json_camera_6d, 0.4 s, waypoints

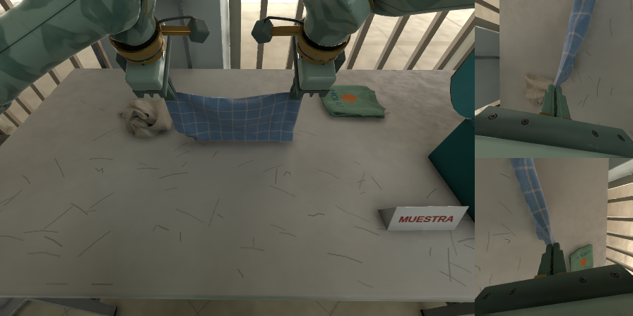R 119 -133 446, 0 25 97, -1 -97 25, 2. L -137 -132 444, 1 26 97, 0 97 -26, 2. Base. Head 0 50. Camera 414, 0 -64 -77
{"right": {"position": [0.119, -0.133, 0.446], "rotation": [-1.000, 0.010, 0.000, -0.010, -0.967, 0.255], "gripper": 0.002}, "left": {"position": [-0.137, -0.132, 0.444], "rotation": [1.000, -0.001, -0.008, -0.001, 0.967, -0.257], "gripper": 0.002}, "base": [0.000, 0.000, 0.000], "head": [0.000, 0.872]}

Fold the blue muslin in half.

{"right": {"position": [0.120, -0.095, 0.463], "rotation": [-1.000, 0.010, -0.001, -0.010, -0.968, 0.250], "gripper": 0.002}, "left": {"position": [-0.136, -0.093, 0.461], "rotation": [1.000, -0.002, -0.010, -0.001, 0.968, -0.251], "gripper": 0.002}, "base": [0.000, 0.000, 0.000], "head": [0.001, 0.869]}
